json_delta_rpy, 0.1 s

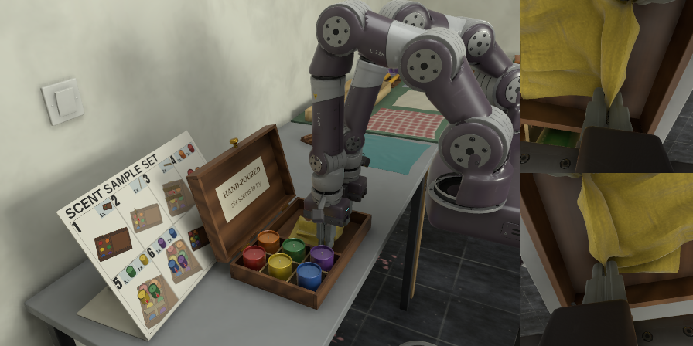R 342 76 37, 1 1 -100, 100 3 1, 3. L 341 187 33, 1 -1 -100, -100 -2 -1, 7. Base. Camera -6 961 650, 50 -74 -45, -84 -53 -6

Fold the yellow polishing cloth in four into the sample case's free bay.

{"right": {"position": {"x": -0.5, "y": 0.4, "z": -0.6}, "grip": 0.06}, "left": {"grip": 0.08}}
